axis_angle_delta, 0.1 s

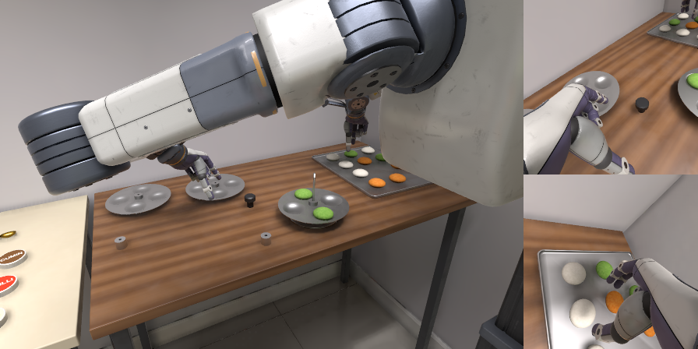R 647 -291 95, 0 0 -100, 69 -73 0, 66, tips 15 6 124, 24 88 125, 7 88 125, -10 40 66, -21 39 59. L 548 255 104, -21 -40 -89, -89 47 0, 72, tips 15 12 123, 15 -106 124, 6 -43 74, -10 -41 66, -21 -39 59. Base. Camera -208 463 484, 83 -38 -42, -43 -90 -3

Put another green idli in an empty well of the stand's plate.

right position: 3.5 -3.8 -0.4; rotation: -0.06 -0.03 1.00 0.4; gripper: 6.6; thumb: 0.0 -0.1 0.0; index: 0.0 0.1 0.1; middle: 0.0 0.0 0.0; ring: 0.0 0.0 0.0; little: 0.0 0.0 -0.1
left position: 0.0 0.0 0.0; gripper: 7.2; thumb: 0.0 0.0 0.1; index: 0.0 0.0 0.0; middle: 0.0 0.0 0.1; little: 0.0 0.0 0.0
base: 0.0 0.0 0.0
